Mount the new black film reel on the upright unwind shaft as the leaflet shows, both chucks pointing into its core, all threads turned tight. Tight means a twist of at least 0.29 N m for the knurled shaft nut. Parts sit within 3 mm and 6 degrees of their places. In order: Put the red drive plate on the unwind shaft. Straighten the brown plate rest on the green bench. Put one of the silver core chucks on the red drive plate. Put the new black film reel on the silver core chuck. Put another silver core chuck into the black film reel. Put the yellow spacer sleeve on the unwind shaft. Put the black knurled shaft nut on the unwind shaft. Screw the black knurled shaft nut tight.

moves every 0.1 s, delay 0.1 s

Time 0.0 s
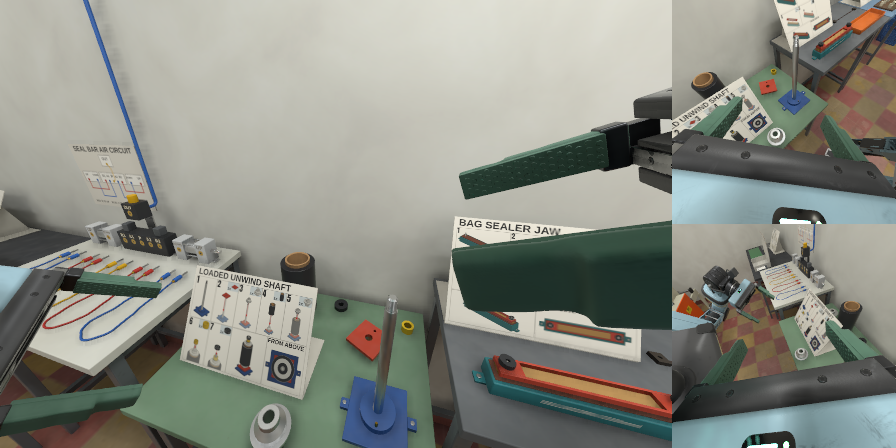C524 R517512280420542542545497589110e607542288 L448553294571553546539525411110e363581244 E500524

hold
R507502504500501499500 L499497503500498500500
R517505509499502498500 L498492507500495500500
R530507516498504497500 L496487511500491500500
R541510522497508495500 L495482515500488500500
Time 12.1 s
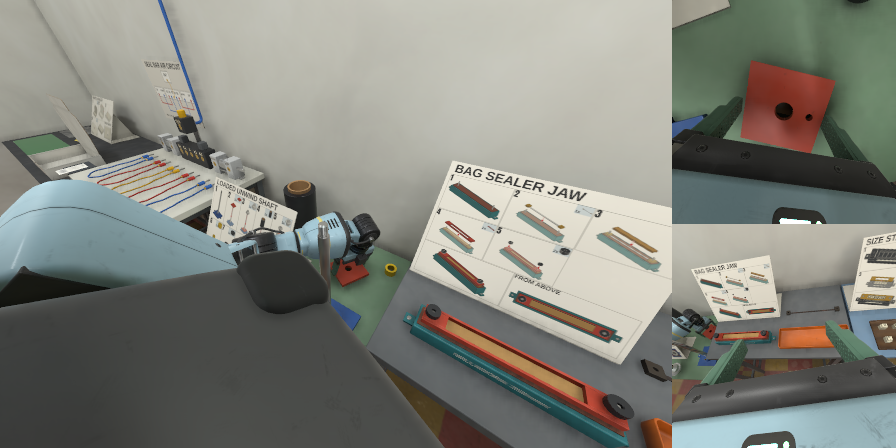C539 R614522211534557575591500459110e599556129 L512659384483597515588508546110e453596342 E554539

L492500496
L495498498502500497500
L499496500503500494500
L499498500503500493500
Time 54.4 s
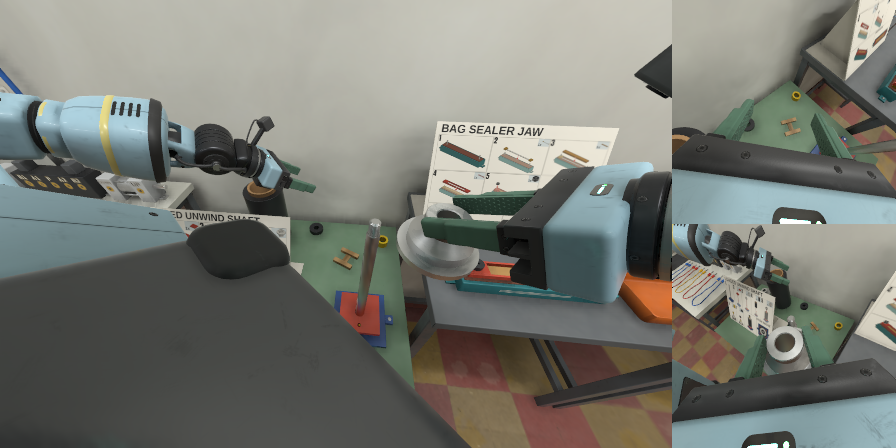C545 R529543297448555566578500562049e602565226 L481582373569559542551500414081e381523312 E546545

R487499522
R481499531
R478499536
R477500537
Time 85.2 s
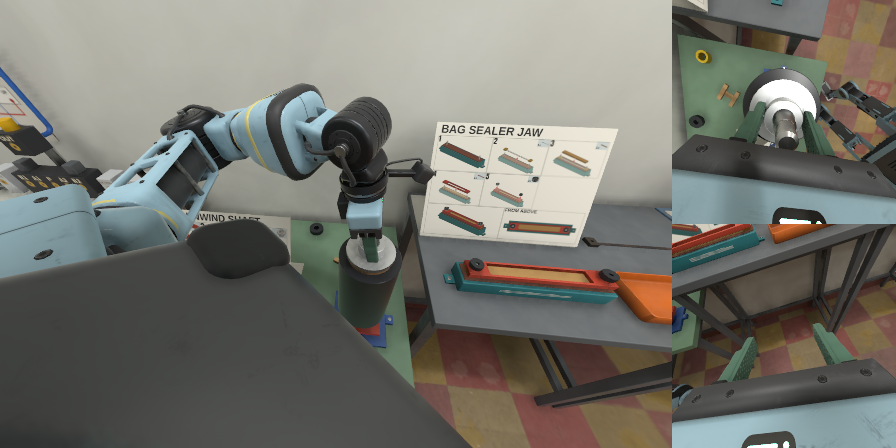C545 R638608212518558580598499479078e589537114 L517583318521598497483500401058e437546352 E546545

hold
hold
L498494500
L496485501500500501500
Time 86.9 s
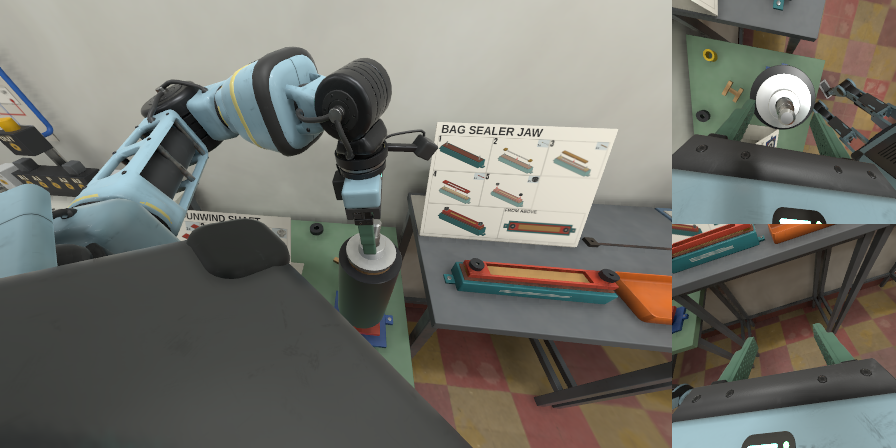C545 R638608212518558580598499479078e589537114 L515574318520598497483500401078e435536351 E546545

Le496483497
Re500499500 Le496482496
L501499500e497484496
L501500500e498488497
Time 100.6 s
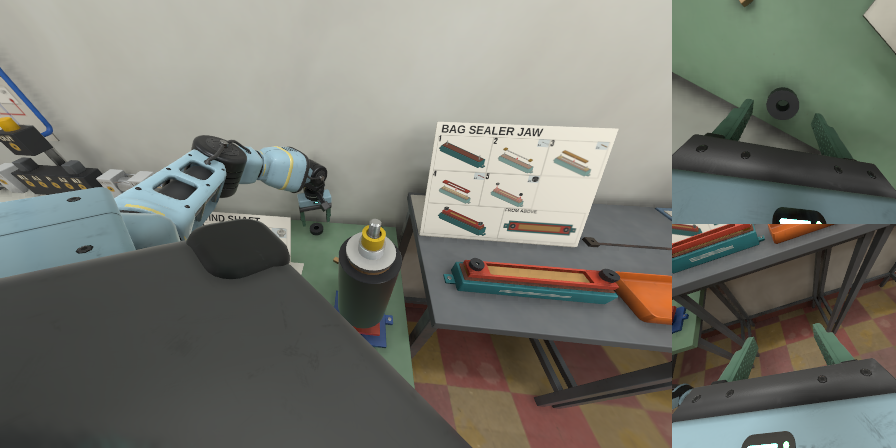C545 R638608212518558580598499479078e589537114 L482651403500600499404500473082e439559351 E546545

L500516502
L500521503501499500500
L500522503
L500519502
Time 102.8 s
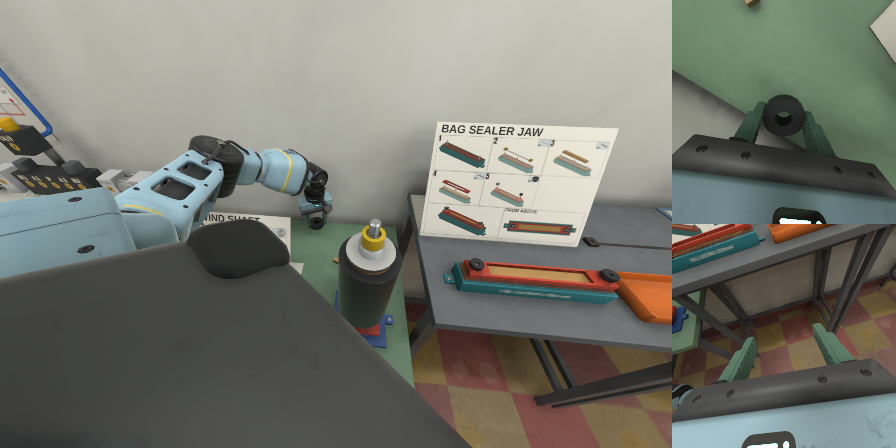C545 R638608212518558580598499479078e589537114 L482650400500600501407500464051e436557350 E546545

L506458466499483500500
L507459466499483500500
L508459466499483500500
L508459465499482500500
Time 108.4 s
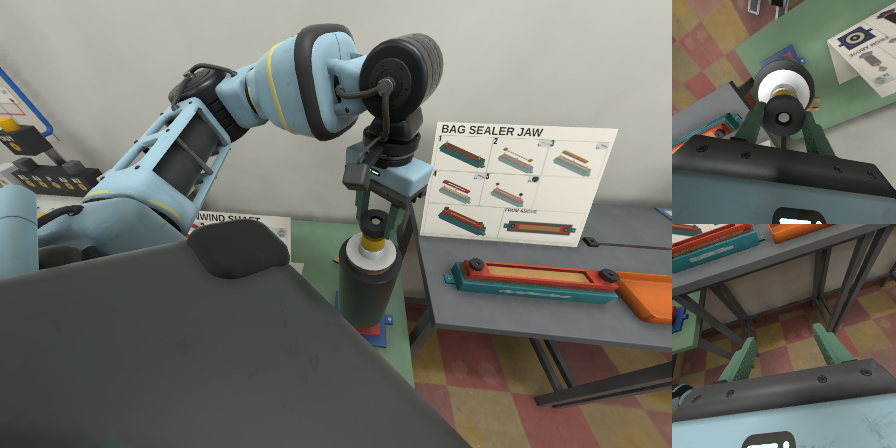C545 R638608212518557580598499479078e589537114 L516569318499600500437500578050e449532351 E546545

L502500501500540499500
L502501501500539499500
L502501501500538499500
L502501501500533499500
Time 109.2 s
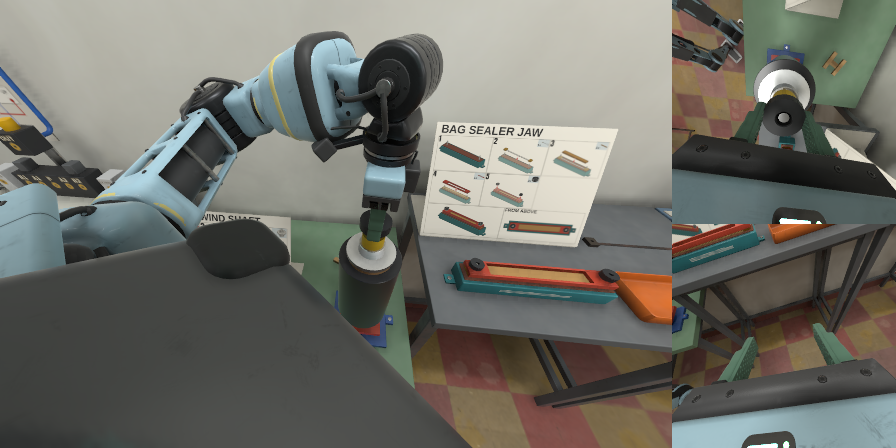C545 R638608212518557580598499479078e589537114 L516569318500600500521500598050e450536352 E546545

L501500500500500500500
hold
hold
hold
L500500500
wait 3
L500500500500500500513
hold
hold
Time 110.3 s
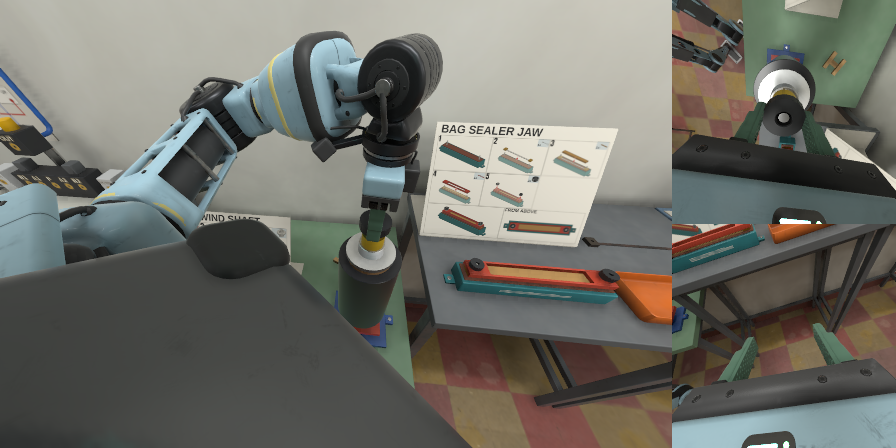C545 R638608212518558580598499479078e589537114 L516569318500600500521500598054e450536352 E546545

hold
L500500500500499500500
L501500500500484500500
L502501500500463500500
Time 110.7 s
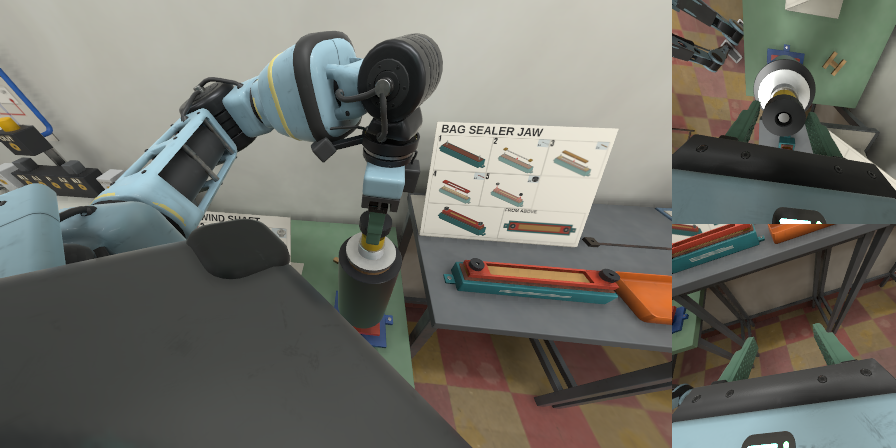C545 R638608212518558580598499479078e589537114 L516569318500600500518500598063e450536352 E546545

L501501500500450500500
L500500501500447500500e497492499
L500500501500447500500
L500500500500447500500
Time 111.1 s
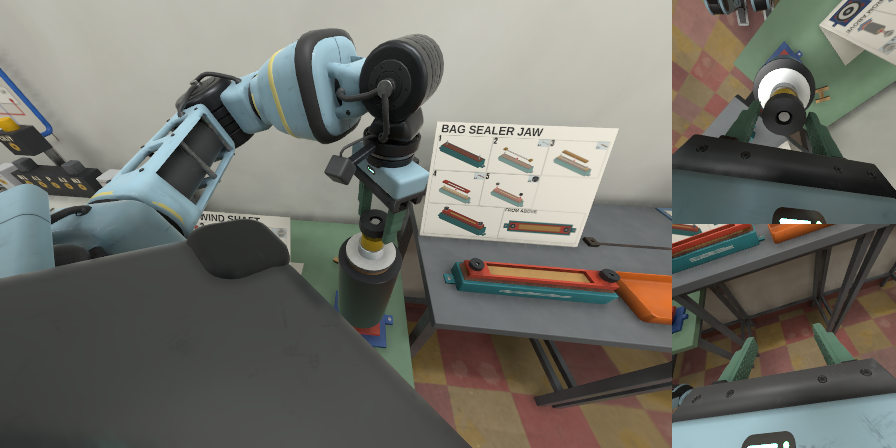C545 R638608212518558580598499479078e589537114 L516569318500600500446500584063e450534352 E546545

L500500499499447500500e497494499
L500500500500447500500
L500499500500447500500
L500501500500448500500e497493499
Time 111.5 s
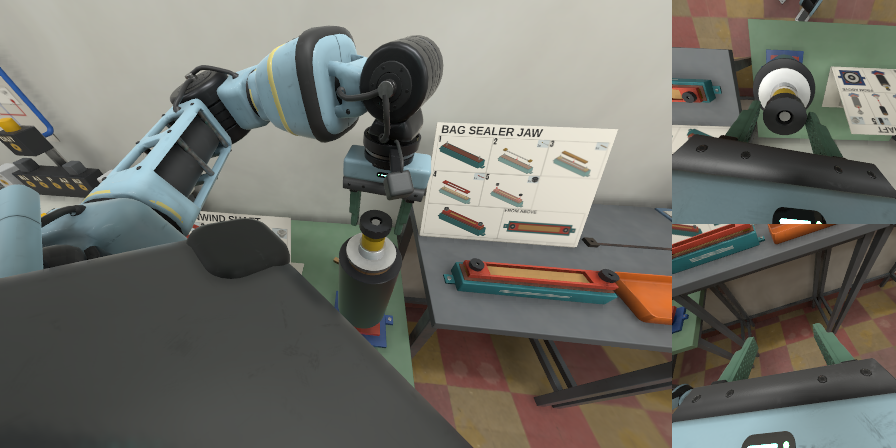C545 R638608212518557580598499479078e589537114 L516570318500600500402500520063e449532351 E546545

L500500500500447500500
L500500500500446500500
L500500500500447500500e497493499
L500500500500447500500
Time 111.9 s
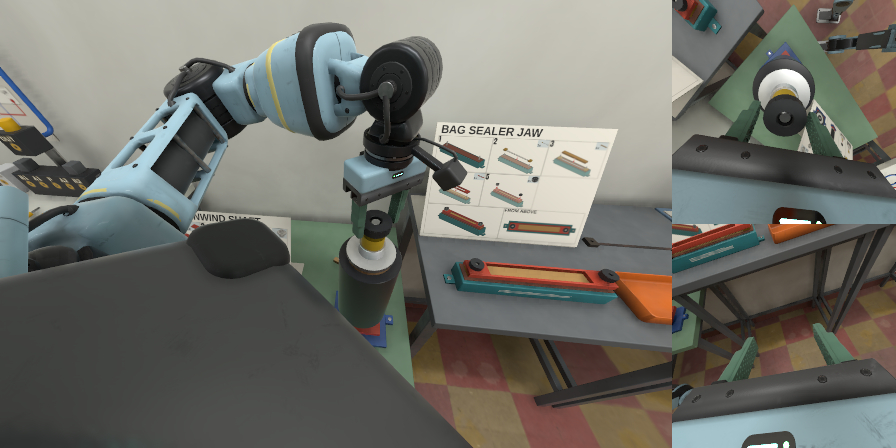C545 R638608212518558580598499479078e589537114 L516570318500600500418500443063e448530351 E546545

L500499500500447500500
L500499500500447500500
L500500500500447500500e498492499
L500500500500447500500
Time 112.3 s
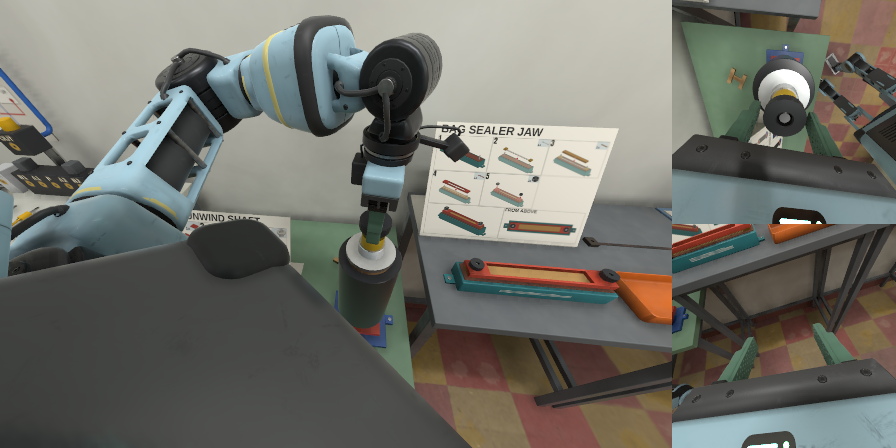C545 R638608212518558580598499479078e589537114 L516569318500600500485500401063e447527350 E546545

L500500500500447500500
L500500500500446500500e498493498
L500500500500447500500
L500500500500447500500e498490497
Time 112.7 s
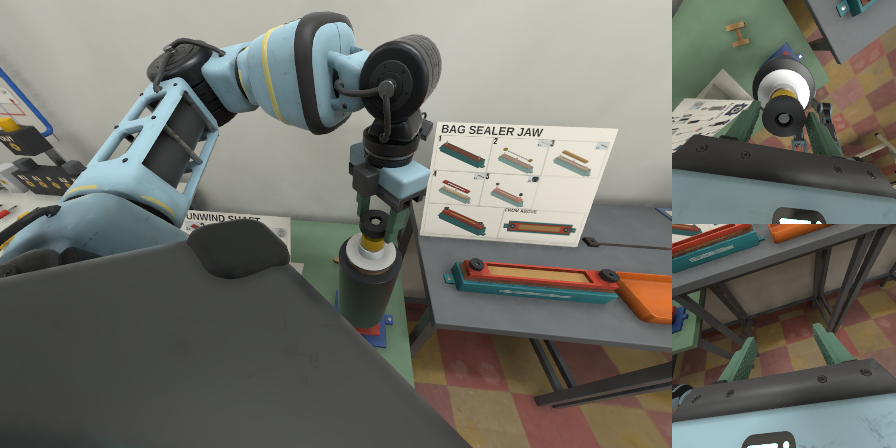C545 R638608212518558580598499479078e589537114 L516569318500600500561500421063e446524350 E546545

L500500500499447500500
L500499500500447500500
L500500500500447500500
L500500500500447500500e498491497
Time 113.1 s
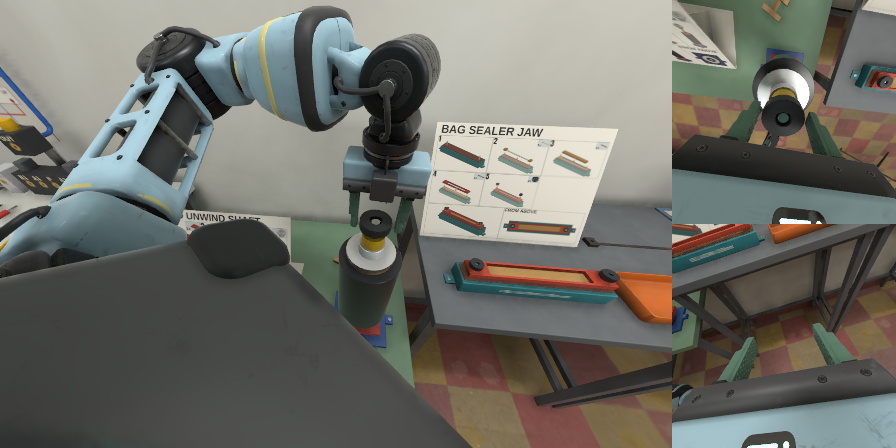C545 R638608212518558580598499479078e589537114 L516569318500600500599500489063e445521349 E546545

L500500500499447500500
L500500499499448500500
L500500500500463501500
L500500500500484501500
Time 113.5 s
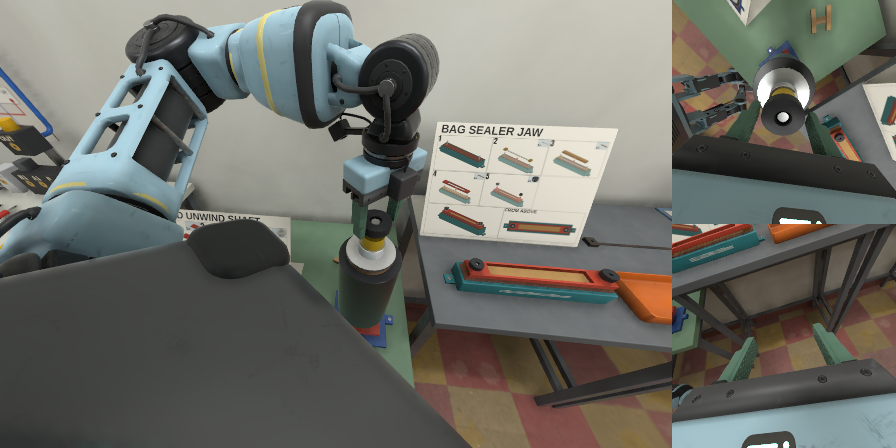C545 R638608212518558580598499479078e589537114 L516569318501600499579500562063e444517348 E546545

hold
hold
L500500500500501500476
L499500500
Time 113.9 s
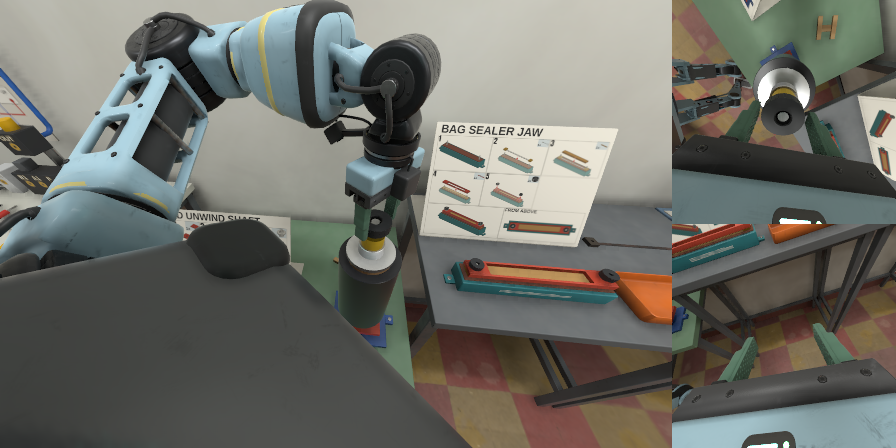C545 R638608212518558580598499479078e589537114 L516569318500600499574500567063e445517347 E546545

L499500500500505500500
L499500501500519499500
L499500501500533499500
L500501501501539500500
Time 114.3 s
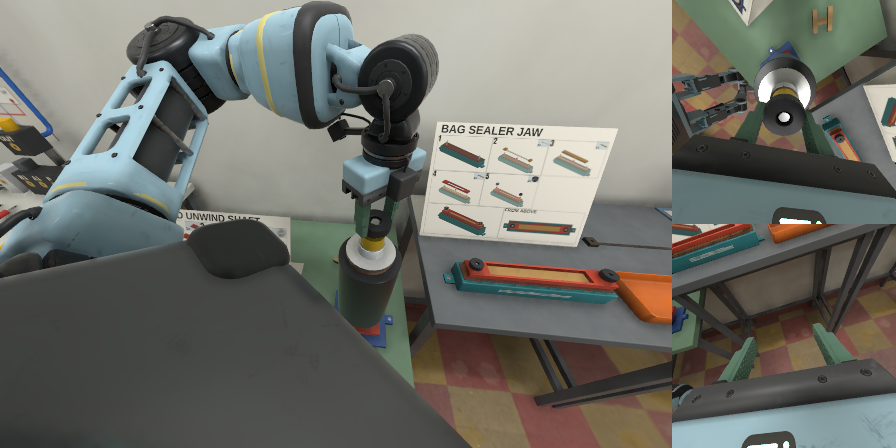C545 R638608212518558580598499479078e589537114 L516569318500600499586500551050e444518348 E546545

L500502500501539500500
L500502500501539500500
L500502500501540500500
L500501500500540499500
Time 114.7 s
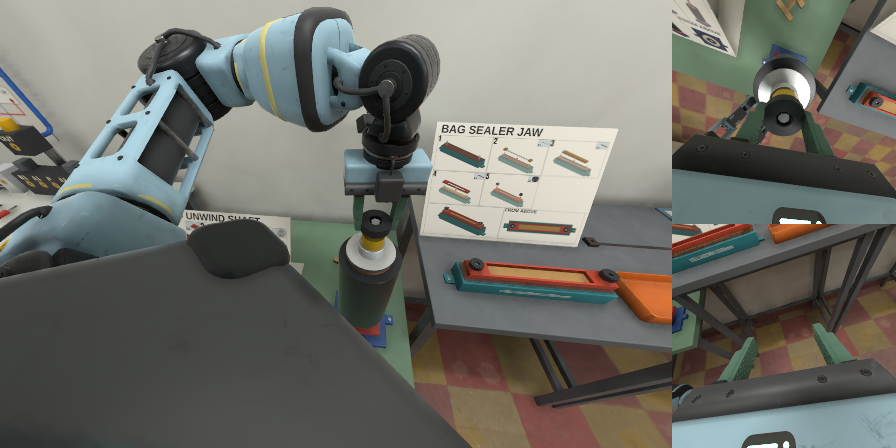C545 R638608212518558580598499479078e589537114 L516569318500600499600500494049e445521349 E546545

L500501500500540499500
L499501500501539499500
L499502500500539499500
L499502500500539499500
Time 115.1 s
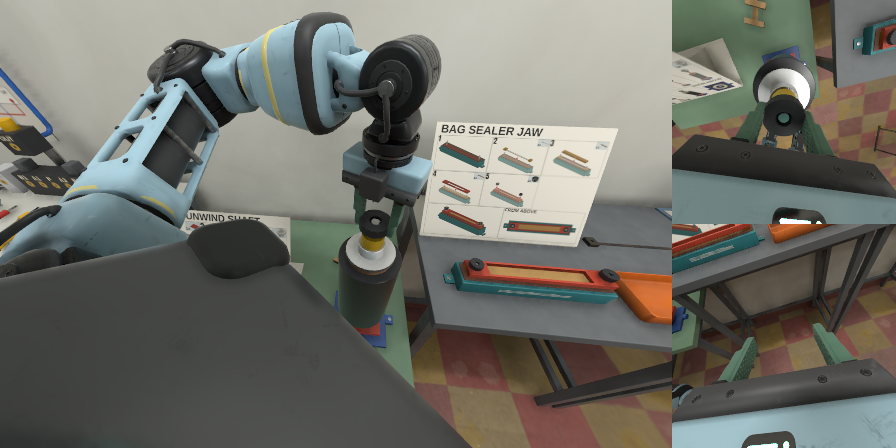C545 R638608212518558580598499479078e589537114 L516569318500600500579500439049e446524350 E546545

L499501500500539499500
L499501500500540499500
L499502500500540499500
L499502500500539499500
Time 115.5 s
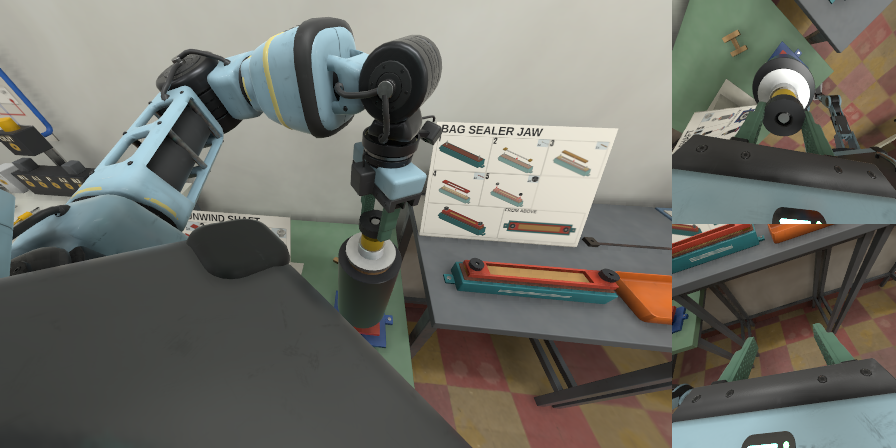C545 R638608212518558580598499479078e589537114 L516569318500600500530500405049e447527350 E546545

L499501500500539499500
L499501501499539500500
L499502501499539500500
L499502501499539500500
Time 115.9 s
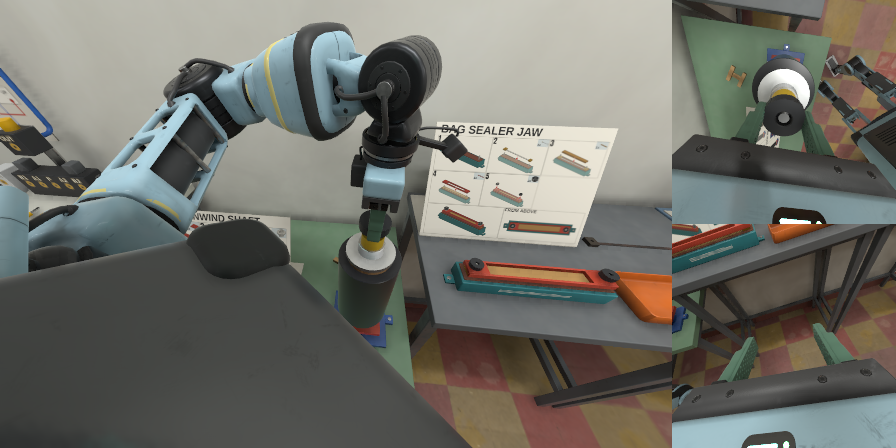C545 R638608212518557580598499479078e589537114 L516569318500600500472500404049e448530351 E546545

L499501501499540500500
L499501501499540500500
L499502501500539500500
L499502501500539500500
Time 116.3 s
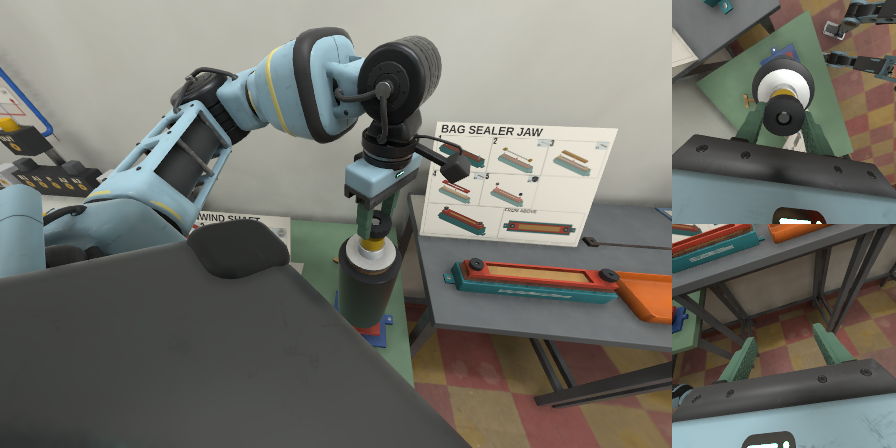C545 R638608212518557580598499479078e589537114 L516570318500600500423500437049e448533352 E546545

L499502501500540500500
L499501501500539500500
L499501501500539500500
L499502501500539500500
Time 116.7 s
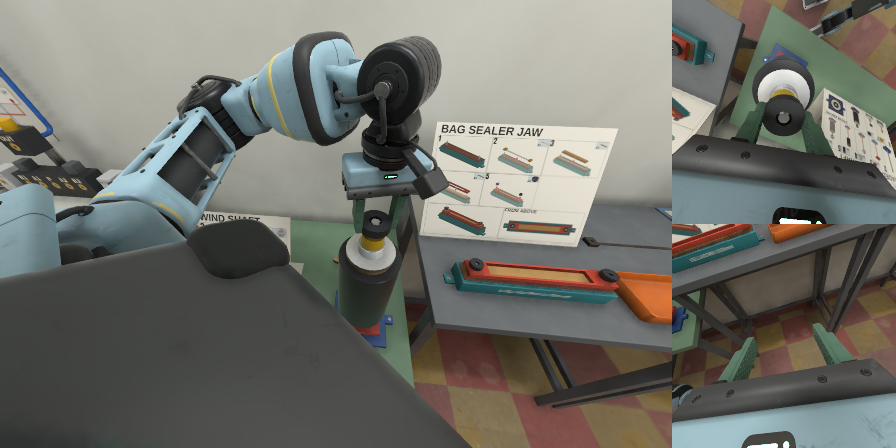C545 R638608212518558580598499479078e589537114 L516570318500600500400500491049e449536352 E546545

L499502501500539500500
L499502501500540500500
L499501501500540500500
L499501501500539500500
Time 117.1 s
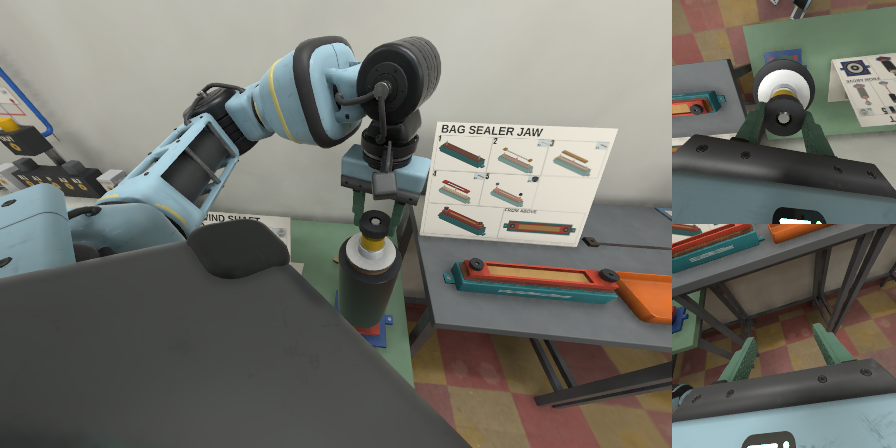C545 R638608212518558580598499479078e589537114 L516570318500600500413500549049e450538352 E546545

L500501501500539500500
L500502501500539500500
L500501501500539500500
L500501501500539500500
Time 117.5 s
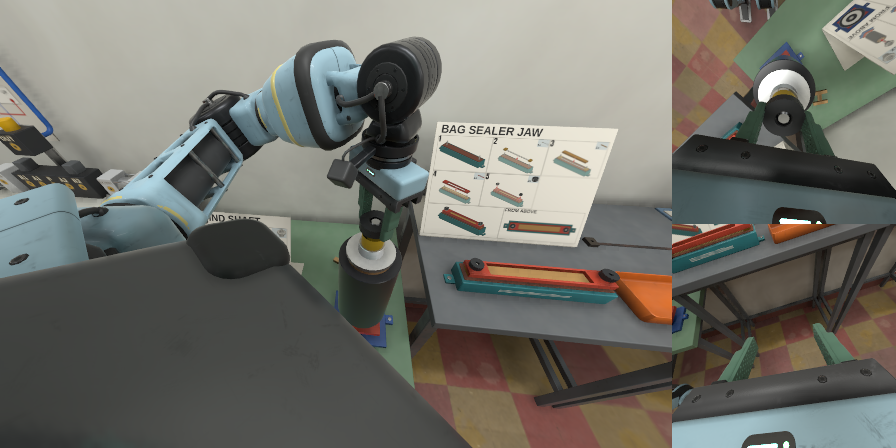C545 R638608212518557580598499479078e589537114 L516570318500600500455500590049e452541352 E546545

L500502501500539500500
L500502501500536500500
L500501500500531500500
L500501500500520500500
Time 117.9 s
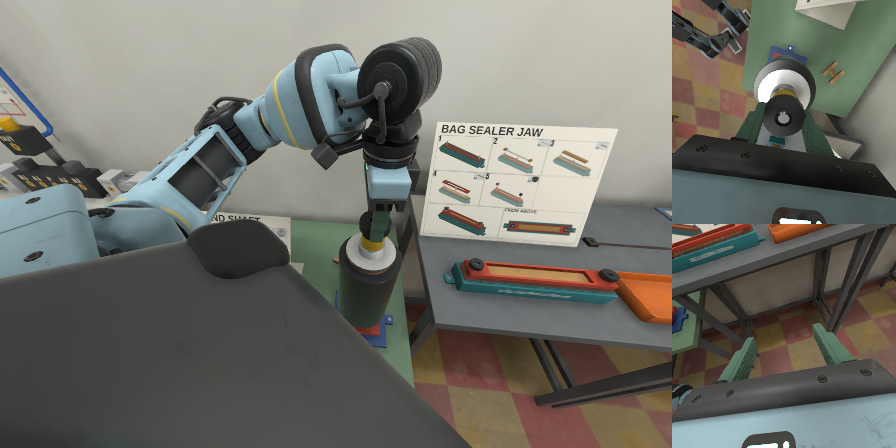C545 R638608212518557580598499479078e589537114 L516570318500600500510500600049e453544352 E546545

hold
hold
L500501500500500500515
hold
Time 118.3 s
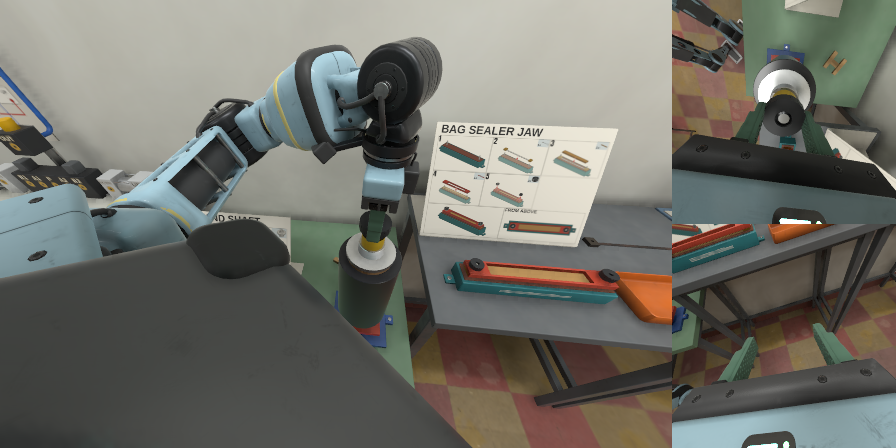C545 R638608212518558580598499479078e589537114 L516570318500600500522500598049e453544352 E546545

hold
hold
L500500500500498500500
L500500500500482500500e492483500
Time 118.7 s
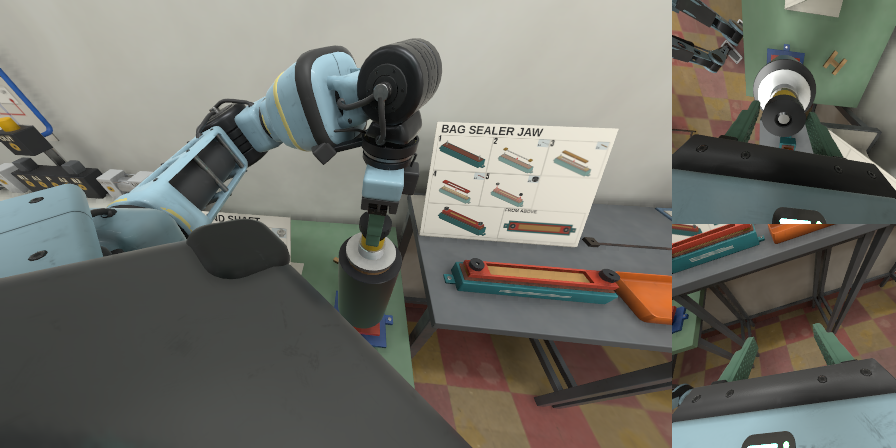C545 R638608212518558580598499479078e589537114 L516570318500600500522500598064e453545352 E546545

L500500500500461500500e485466499
L499499500500449500500e487470498
L500499500500447500500
L501500501500447499500e495491499
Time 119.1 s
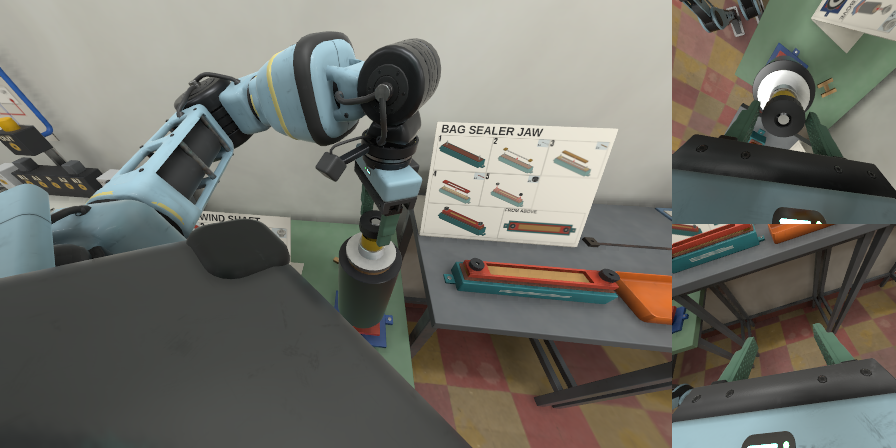C545 R638608212518557580598499479078e589537114 L516570318500600500463500593064e449535352 E546545

L500501500499447500500
L500499500499447500500
L500499500500447500500
L500500500500447500500e496493499
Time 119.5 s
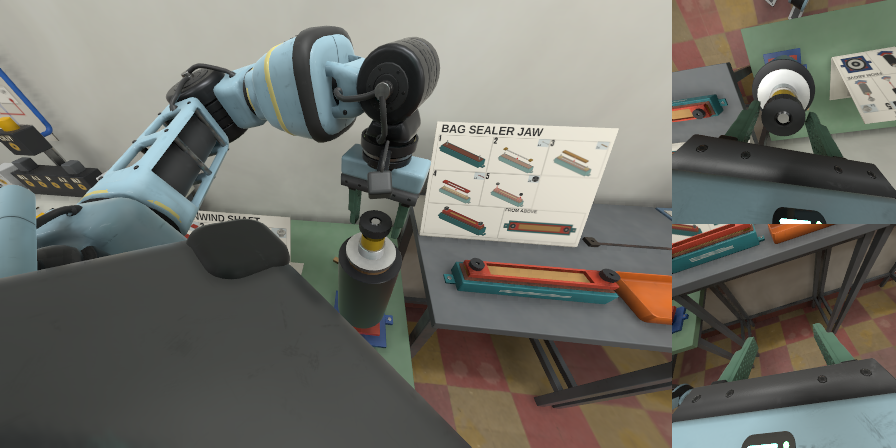C545 R638608212518558580598499479078e589537114 L516570318500600499407500538064e448532351 E546545

L500500500500447500500
L500500500500448500500
L500501500500447500500e498494499
L500500500500447500500
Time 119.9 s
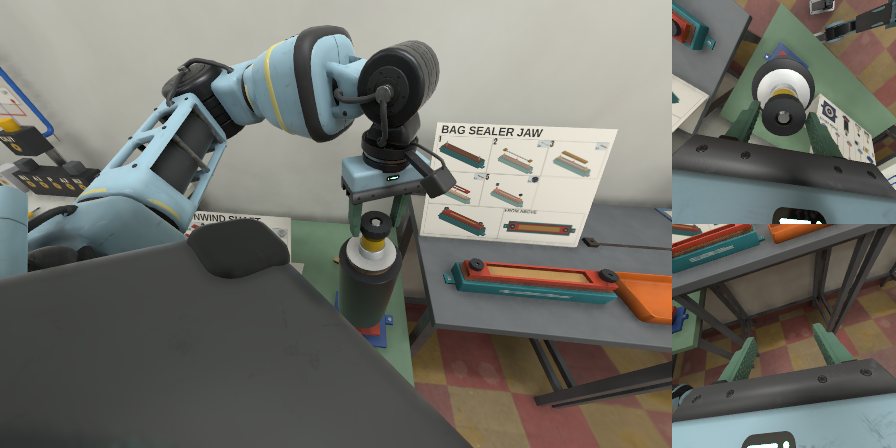C545 R638608212518558580598499479078e589537114 L516571318500600500408500460064e447530351 E546545

L500500500500447500500e499491498
L500500500499447500500
L500499500499447500500
L500499500500447500500e497493498
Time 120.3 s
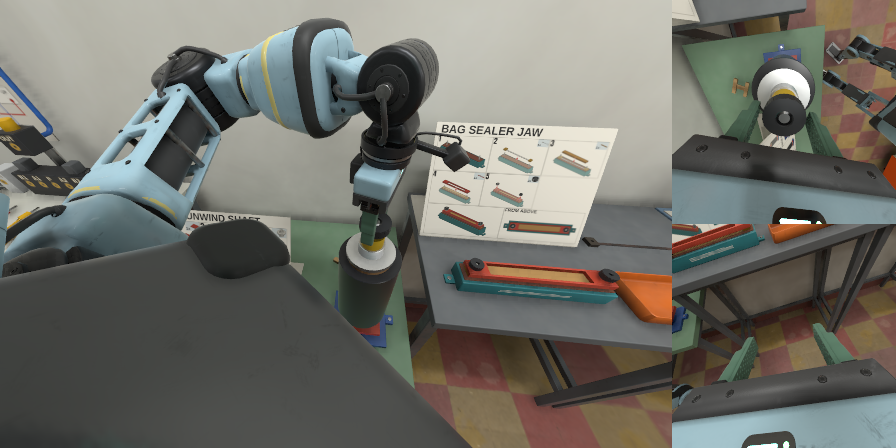C545 R638608212518558580598499479078e589537114 L516570318500600499466499406064e446526350 E546545

L500500500500447500500
L500500500500447500500
L500500500500447500500e499491497
L500500500500447500500
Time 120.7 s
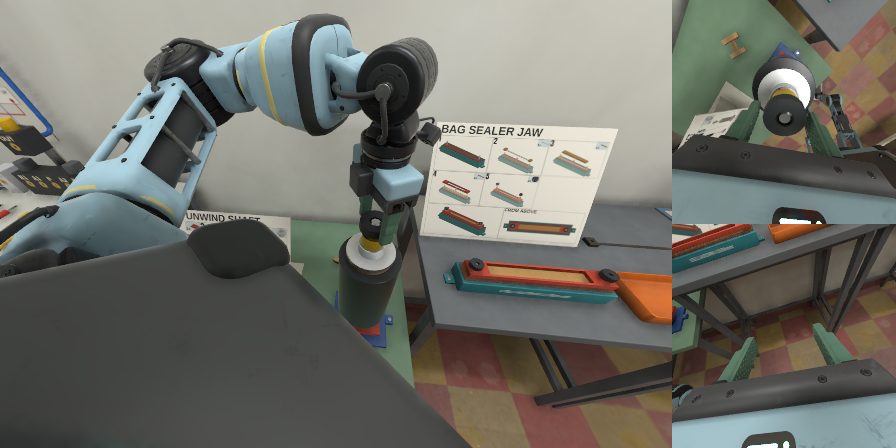C545 R638608212518558580598499479078e589537114 L516570318501600500544499410064e445524350 E546545

L500500500500447500500
L500500500499447500500
L500500500499448501500e498492498
L500500500500447501500
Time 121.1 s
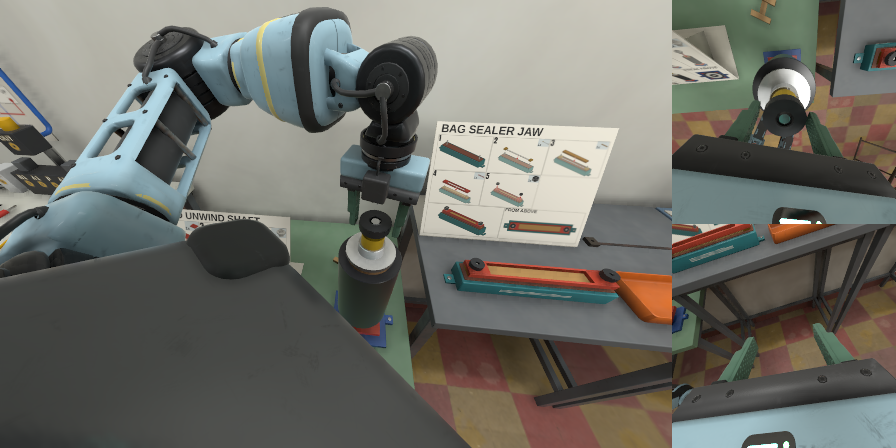C545 R638607212518558580598499479078e589537114 L516570318501600499595499470064e444520349 E546545

L501500500500447500500
L500500500500447500500e499492497
L500499500500448500500
L500500499500465500500
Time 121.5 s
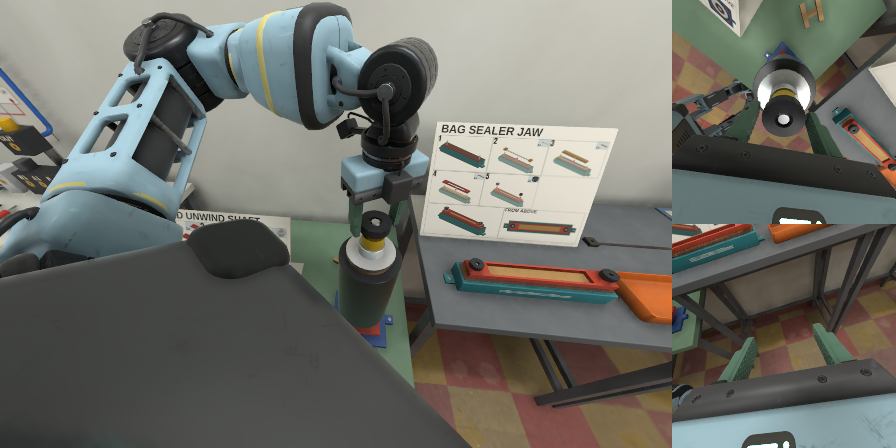C545 R638608212518558580598499479078e589537114 L516570318500600500588500547064e444517347 E546545

L500501500500486500500
hold
hold
L500499500500501500476
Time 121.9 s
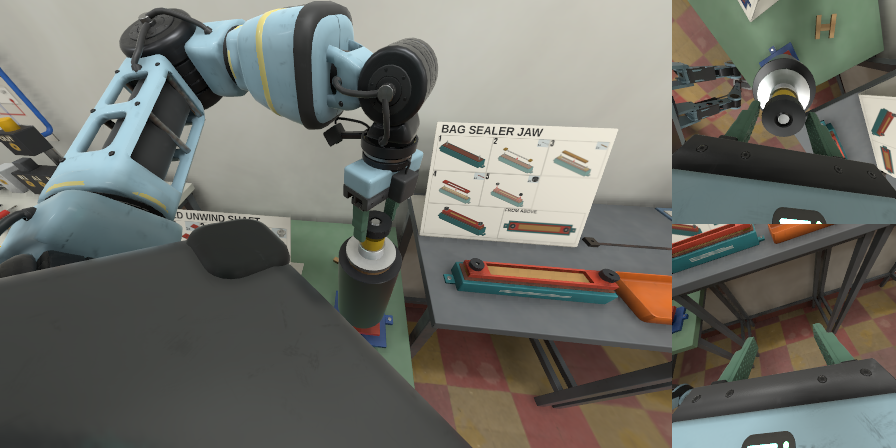C545 R638608212518558580598499479078e589537114 L516570318500600500575500566064e444516347 E546545

hold
hold
L500500500
L500500500500501500500
L500500500500519500500
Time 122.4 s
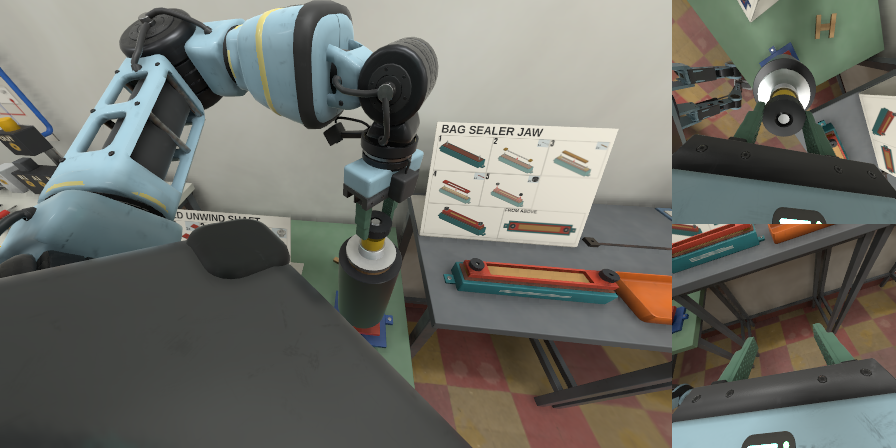C545 R638608212518558580598499479078e589537114 L516570318500600500576500565051e444516347 E546545

L500500500500541500500e500505502
L500500500500552500500
L500500500500555500500
L499501500500555500500e502507502
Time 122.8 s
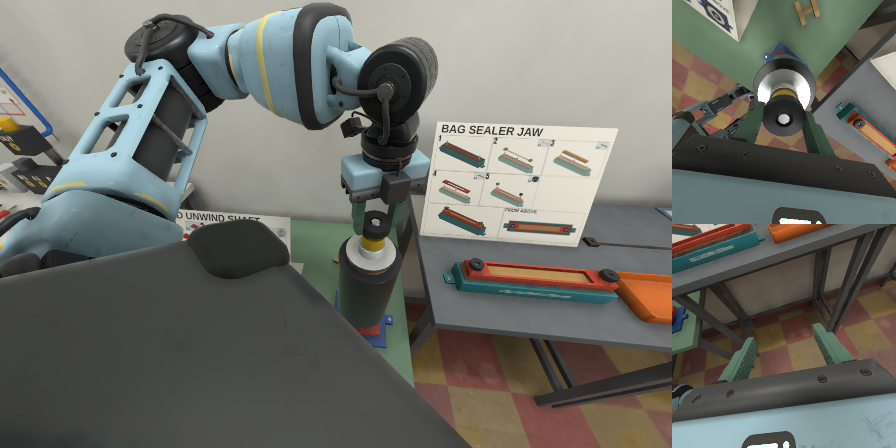C545 R638608212518558580598499479078e589537114 L516570318500600500598500520051e444518348 E546545

L499501500500555500500
L499501500500555500500
L499501500500555500500e500506502
L499501500500555500500
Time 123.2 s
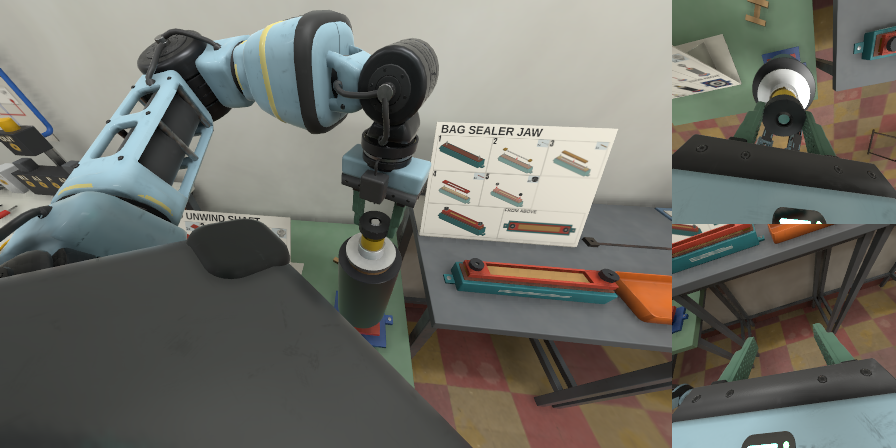C545 R638608212518558580598499479078e589537114 L516570318500600499580500440051e445522349 E546545

L499501500500556499500
L499501500500555499500
L499501500500555499500e500505501
L499501500500555500500
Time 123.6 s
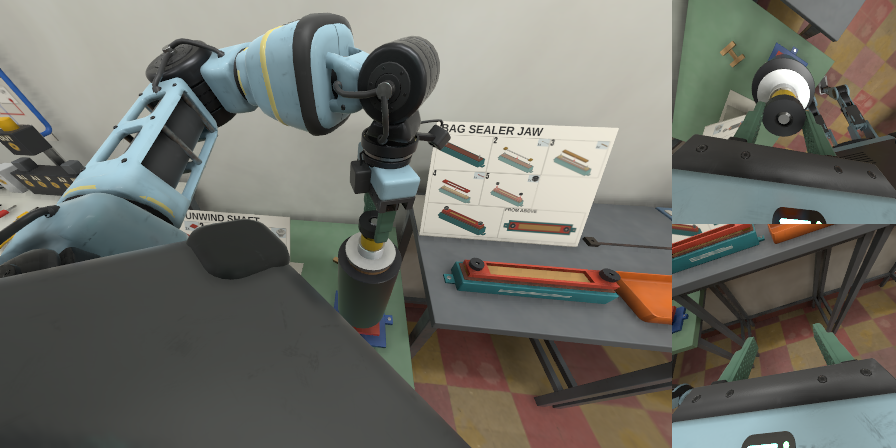C545 R638607212518558580598499479078e589537114 L516570318500600500509500400051e446524350 E546545

L498501501500556500500
L498501501500555500500
L499501501500554500500e501505501
L499501501500556500500
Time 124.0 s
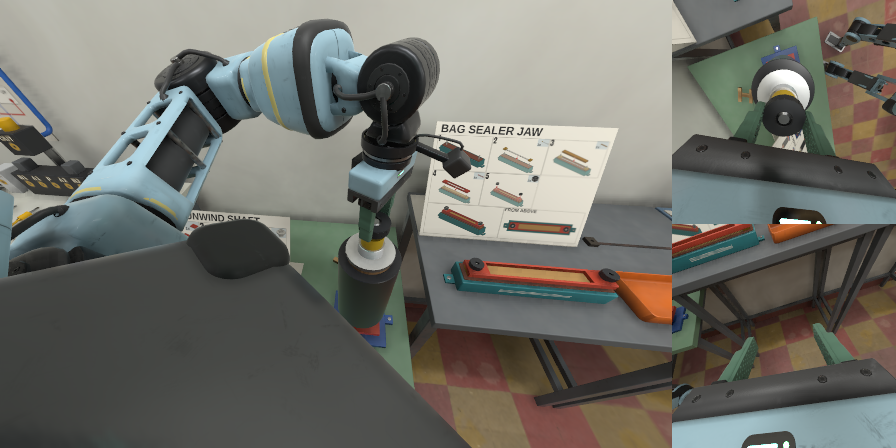C545 R638608212518558580598499479078e589537114 L516570318500600499433500426051e446528351 E546545

L499501501500556499500
L499501501500555499500e499505501
L499501501501555499500
L499501501501556499500
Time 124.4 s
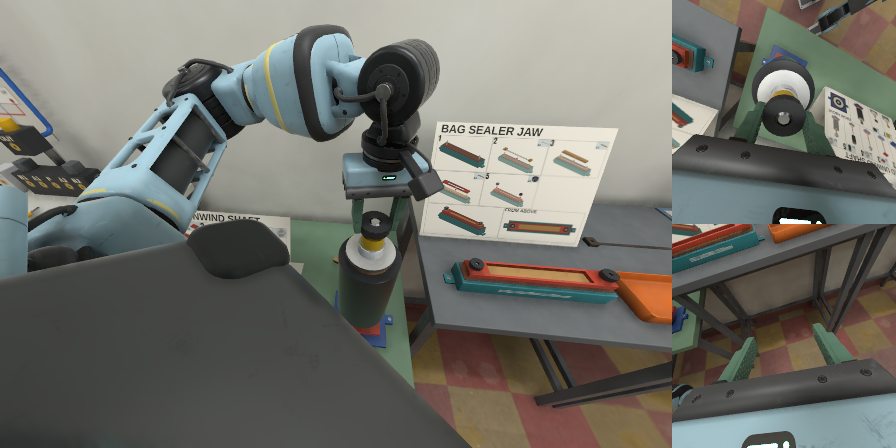C545 R638608212518558580598499479078e589537114 L516570318500600499400500500051e447530351 E546545

L499501501500555499500
L499501501500555499500e499506501
L499501501500555499500
L500501501500555499500
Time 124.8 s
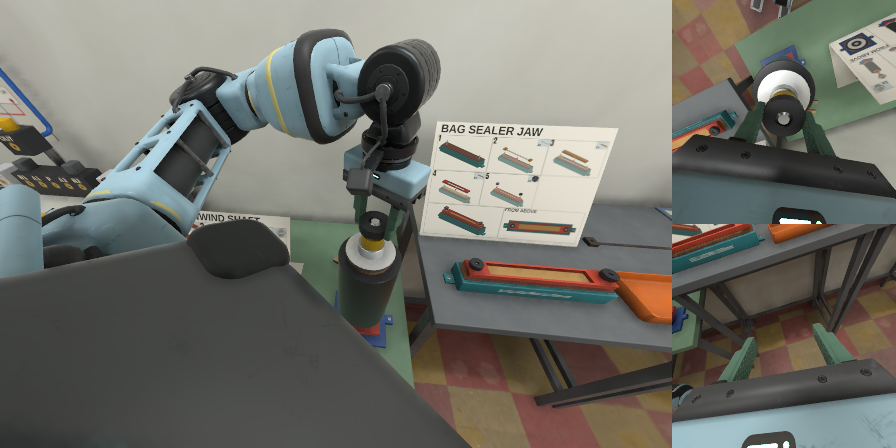C545 R638608212518558580598499479078e589537114 L516570318499600500434500575051e448533352 E546545

L500501501500554499500e500506501
L500501501500545499500
L499501500499533499500
L499501500499518500500
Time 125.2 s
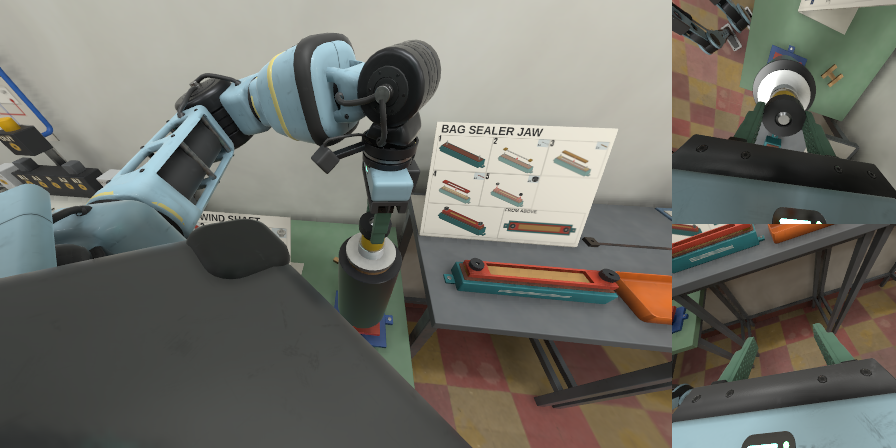C545 R638608212518558580598499479078e589537114 L516570318500600500505500600051e449535352 E546545

hold
L500501500499501500500
hold
L499501500499500500513
